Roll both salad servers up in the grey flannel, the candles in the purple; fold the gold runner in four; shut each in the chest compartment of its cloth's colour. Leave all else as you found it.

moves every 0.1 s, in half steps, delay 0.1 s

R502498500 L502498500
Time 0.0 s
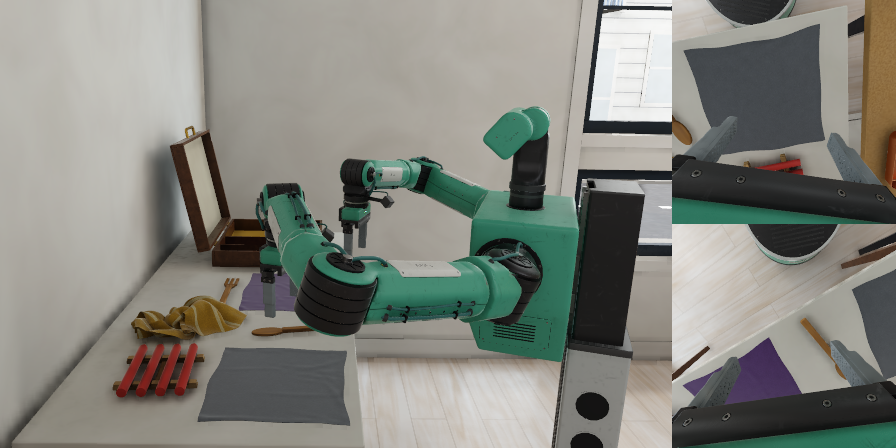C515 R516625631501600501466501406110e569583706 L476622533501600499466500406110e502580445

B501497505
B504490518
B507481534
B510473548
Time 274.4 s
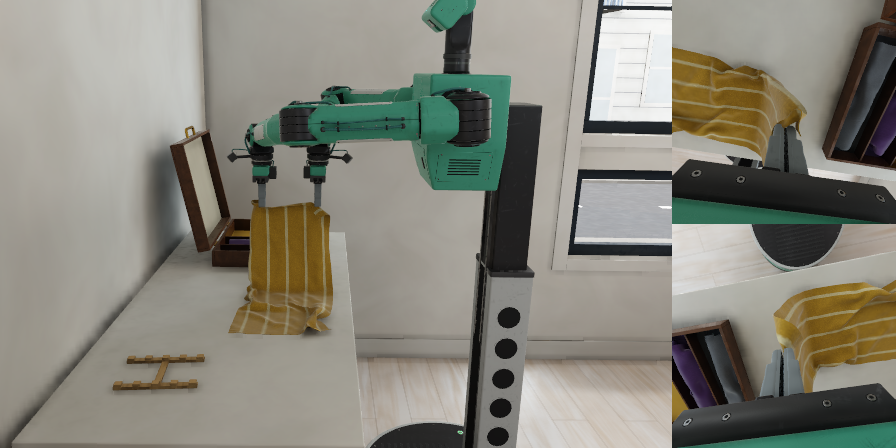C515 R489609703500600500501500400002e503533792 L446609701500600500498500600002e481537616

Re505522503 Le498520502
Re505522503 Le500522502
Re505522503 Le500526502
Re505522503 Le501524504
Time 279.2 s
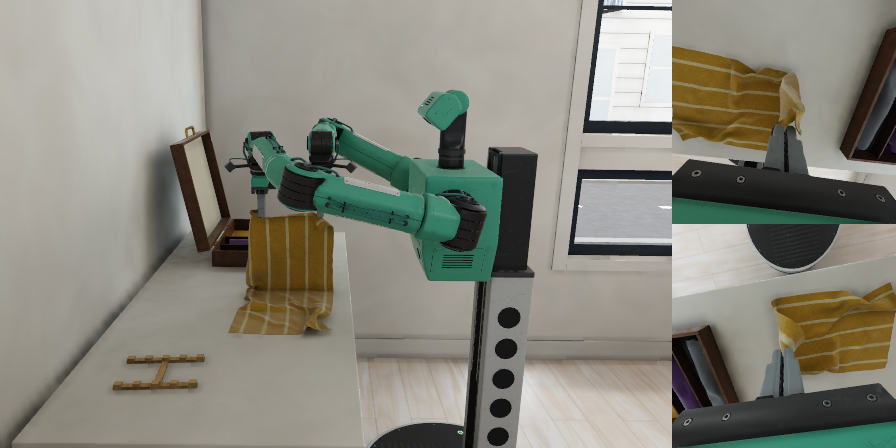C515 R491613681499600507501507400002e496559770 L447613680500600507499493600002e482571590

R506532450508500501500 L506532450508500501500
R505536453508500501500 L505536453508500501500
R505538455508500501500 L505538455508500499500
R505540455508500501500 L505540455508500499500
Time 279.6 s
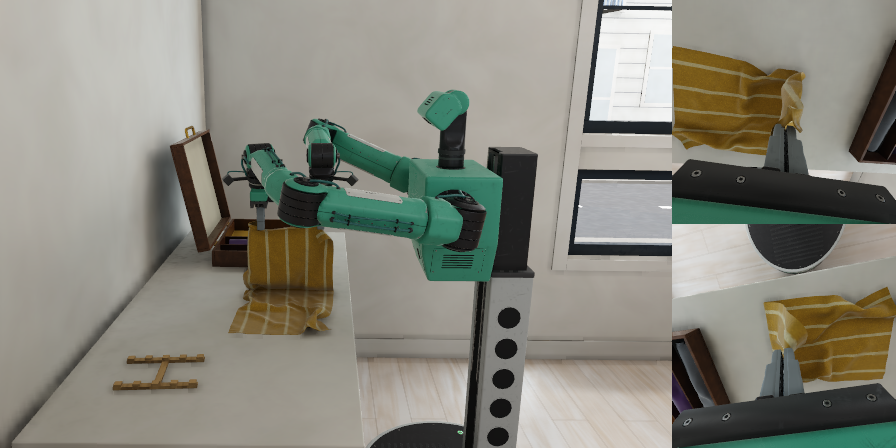C515 R492620670500599514502514401002e489559756 L448620669500599514499486599002e484578576

R507540454508500501500 L505540455508500501500
R507540454508500501500 L505540457508500501500e518528445
R505540455508500501500 L507538456510500500500
R505536457508500501500 L505536457510502500500
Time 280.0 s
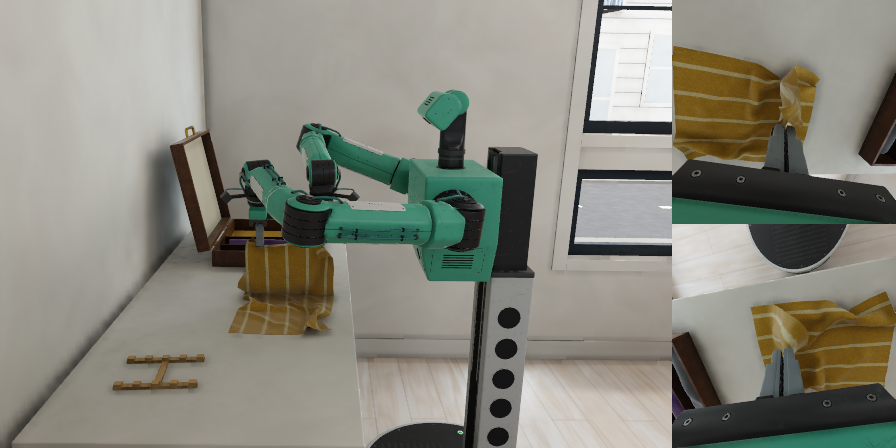C515 R492629660500598520501520402002e484562741 L449629659500598520498480598002e487585563

R506536459508500501500e492510434 L503538457510500500500
R506538459510500500500 L504538459510500500500
R506540459510500500500 L506538459510500500500
R506540459508500501500 L506538459510500500500
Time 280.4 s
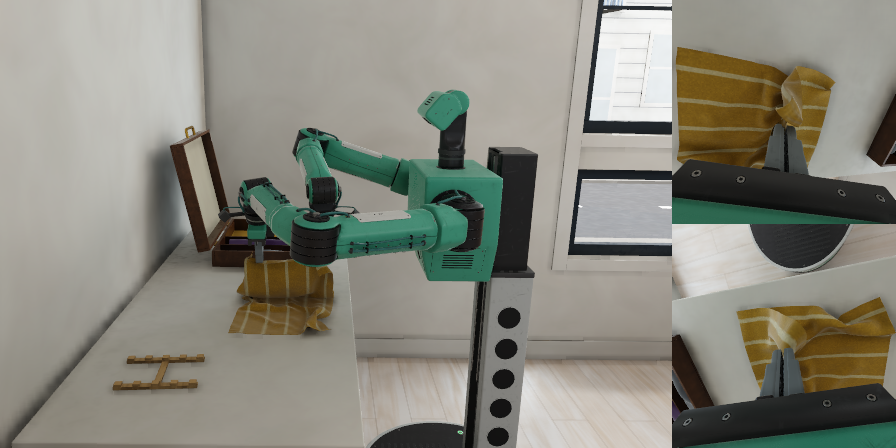C515 R493638650499596528501528404002e482564726 L450638649500596528499472596002e492592551

R504538461508500501500 L504540461510500500500
R504538463510498498500 L504540461510500500500
R506538463510498498500 L506538461508500501500
R506538459508500501500 L506538461508500501500e531526465
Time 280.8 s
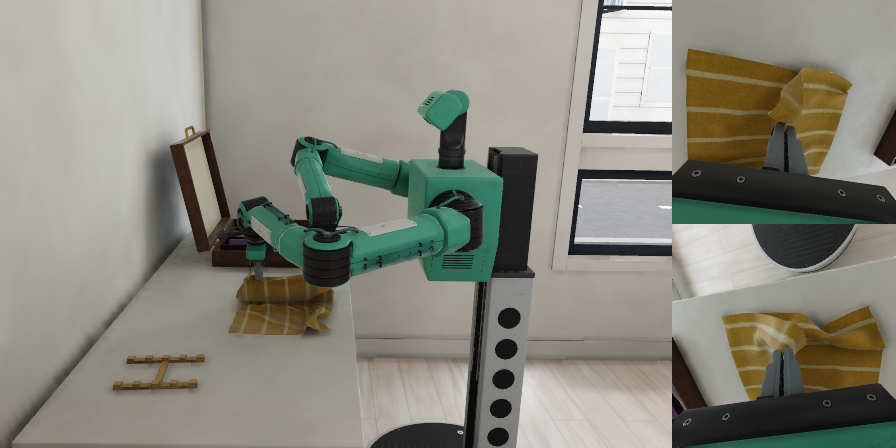C515 R494647641500594535502535406002e482570711 L450647639500594535499465594002e499600541

R506538459509500503500 L504538461510500500500e533524464
R506538461510500500500 L506536461510500500500e535524464
R507534465510500500500 L506532463510500500500e533524468
R507526468506500501500 L505528469508500501500e528520475
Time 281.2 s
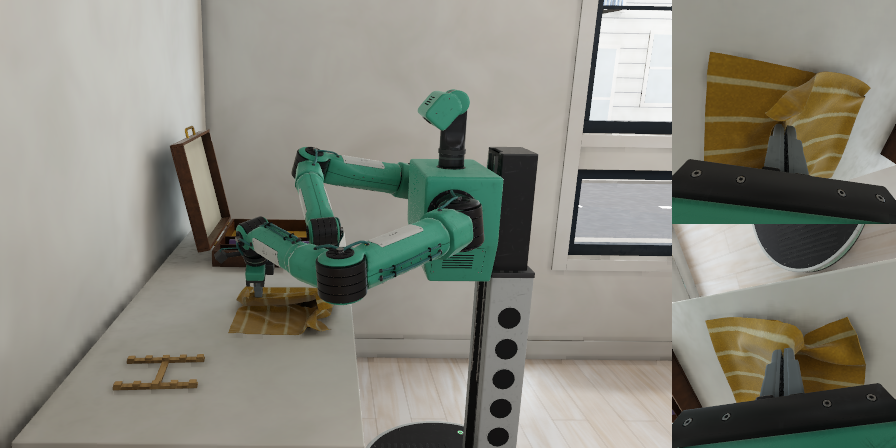C515 R494656632499591542502542409002e484576697 L451656630499591542499458591002e507605533

R506520477504500501500 L504520477506500501500e522516482
R504514485504500499500 L503514483504500499500e514510488
R503506493 L503506491502500500500
hold
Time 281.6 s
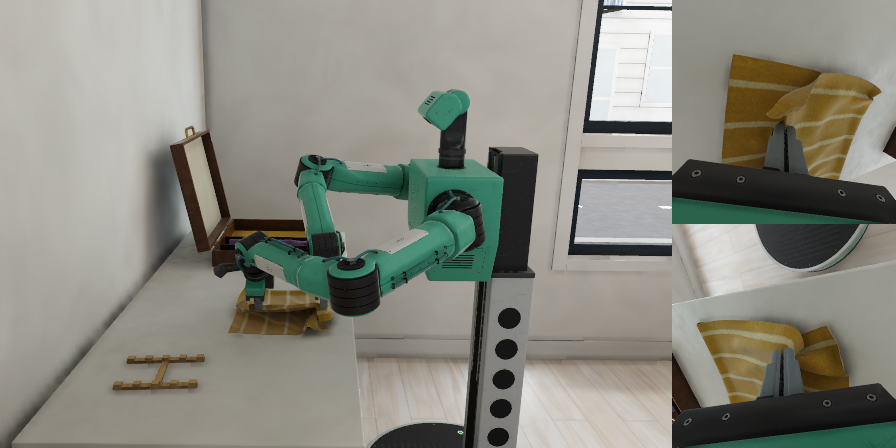C515 R495661626499588547501547412002e486580688 L452661624499588547499453588002e512608528

R502498502
hold
hold
hold
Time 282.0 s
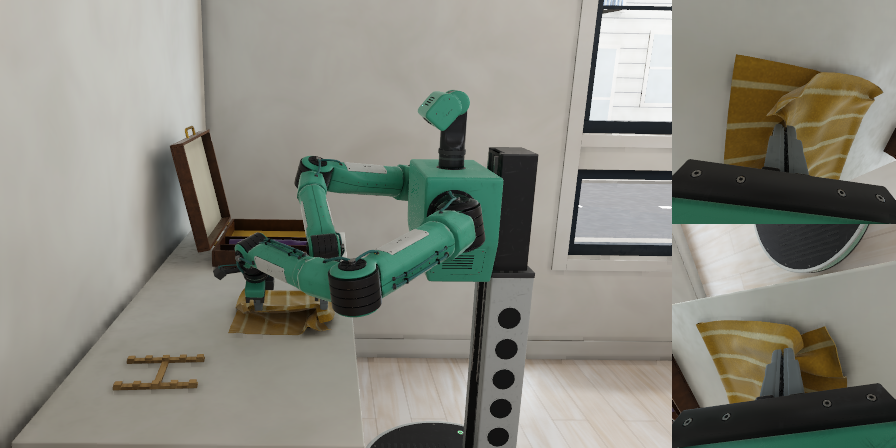C515 R495661625499588547501547412002e486581688 L452661624500588547499453588002e513608528

R503500504 L501498504
hold
R501498504 L501498504
hold
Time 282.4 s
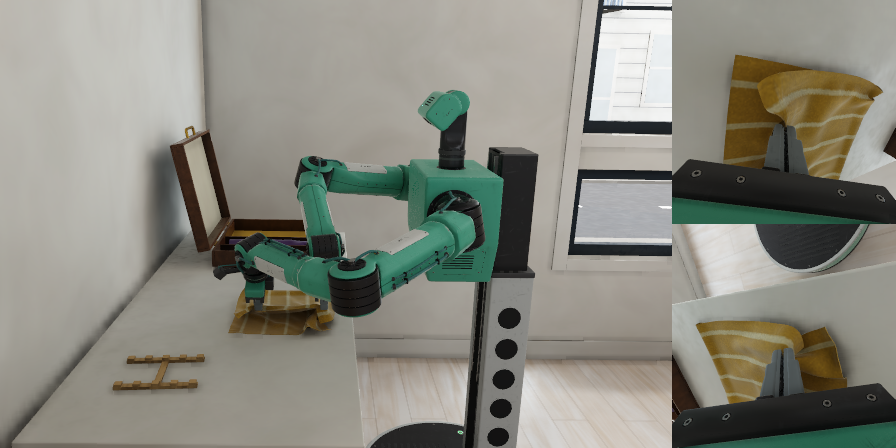C515 R495661626499588547501547412002e486581688 L452662624500588547499453588002e512608528

hold
hold
R504502497494500501500 L502502498494500501500
R503506493484500501500 L503506491484500501500
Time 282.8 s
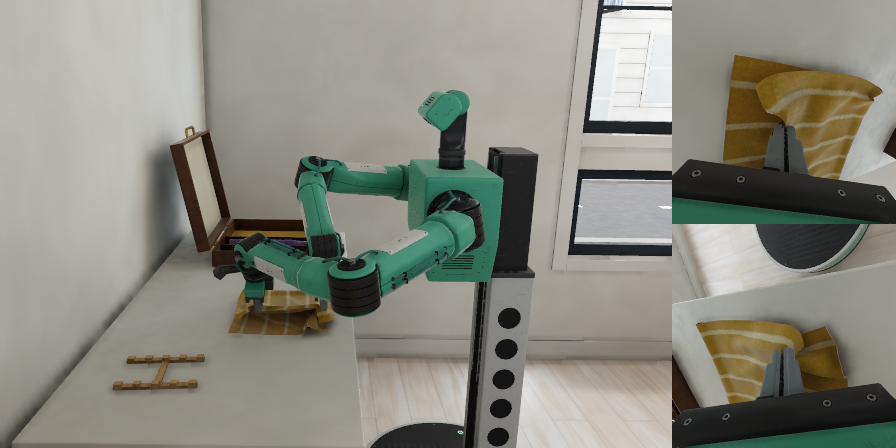C515 R495661626499588547501547412002e486581688 L452662624500588547499453588002e512608528

R502512489476500500500 L502510488476500500500
R502516488469500499500 L502514486469500499500
R500518488467500499500 L502520486467500499500
R500522488468500501500 L502520488468500501500
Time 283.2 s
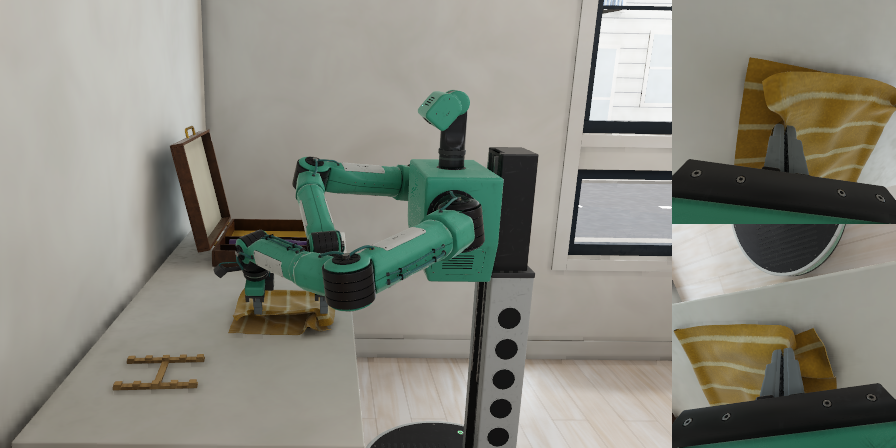C515 R495664623500595531502531405002e484582694 L452664621500595532499468595002e509606531

R500526490468500501500 L502524489468498501500
R501526492469500499500 L501524492468498501500
R499520494476500500500 L499520494474500500500
R500514498484500501500 L500514498484500499500
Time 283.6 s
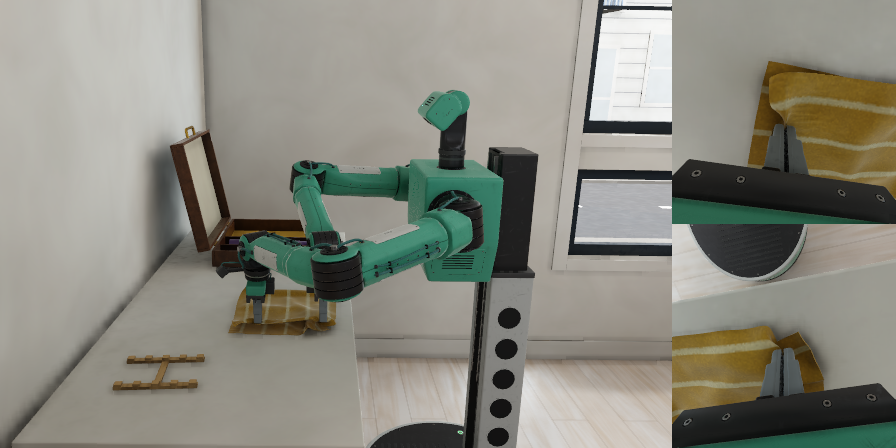C515 R495670620500600508502508400002e480587704 L452670618499600508498492600002e503604537

R502506500492500499500 L502506498
L504502499498500500500e497496505
hold
hold
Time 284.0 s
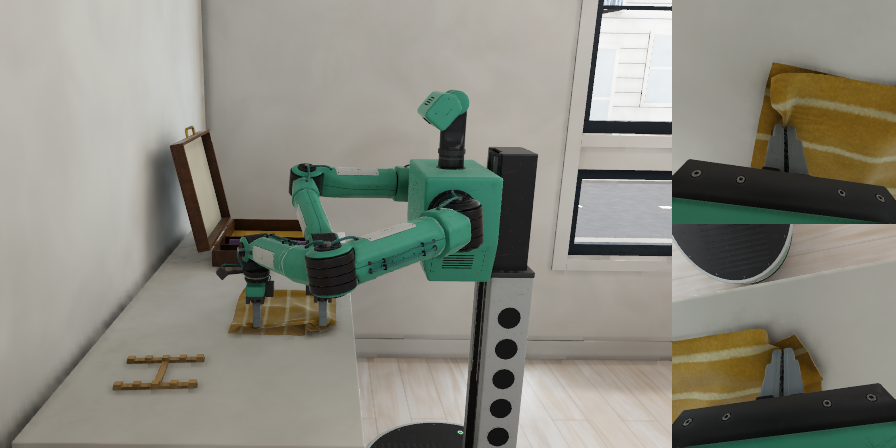C515 R495672620500600501502501400002e480589708 L452672618500600501498499600002e501603540

hold
hold
hold
R502498498498500502510 L502496500500500500510
R501498496498502502514 L502496498498500500514
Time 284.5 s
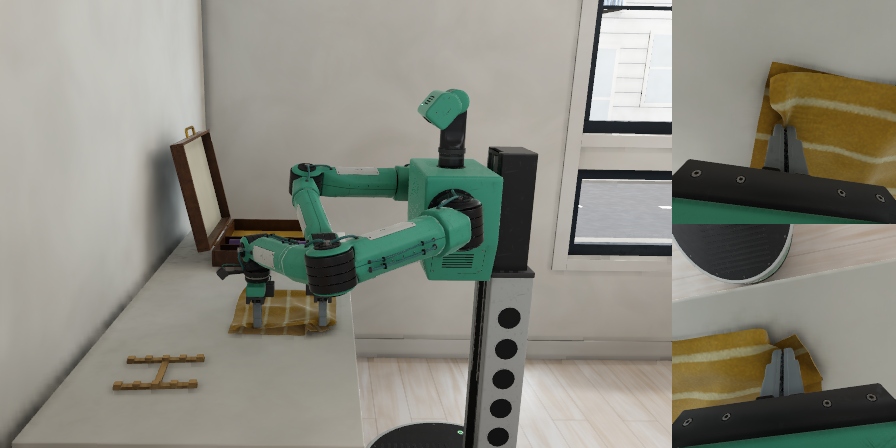C515 R495672620500600501502501400002e480589708 L452672618500600501498499600002e501603540

R501500494 L501498496
R501500492498500500512 L501498494500502500512
R501498492 L503498491
R501498492500500500504 L503498491500500500504
